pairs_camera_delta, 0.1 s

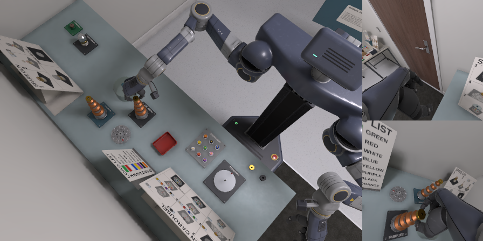R -204 -99 1189, 0 33 95, -97 23 -8, 17, tips 14 24 124, 15 68 125, 7 43 68, -10 41 59, -22 40 54. L 379 377 900, -34 38 86, -21 -92 33, 32, tips 16 -14 124, 15 -79 125, 6 -43 74, -10 -40 66, -21 -39 59. Base. Camera 1300, 0 -33 -94

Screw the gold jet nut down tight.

R: position x=+0 y=+0 z=+0 rotation rx=-0.6 ry=-7.0 rz=-20.0 grip=+1 thumb thumb_x=+0 thumb_y=+0 thumb_z=+1 index index_x=-1 index_y=+1 index_z=+0 middle middle_x=-1 middle_y=+0 middle_z=+5 ring ring_x=+0 ring_y=+0 ring_z=+2 little little_x=+1 little_y=-1 little_z=+4 | L: position x=+0 y=+0 z=+0 grip=-1 thumb thumb_x=+0 thumb_y=+0 thumb_z=+0 index index_x=+0 index_y=+0 index_z=+0 middle middle_x=+0 middle_y=+0 middle_z=-1 ring ring_x=+0 ring_y=+0 ring_z=+0 little little_x=+1 little_y=+0 little_z=+0 | base forward=+0 left=+0 turn_left=+0.0
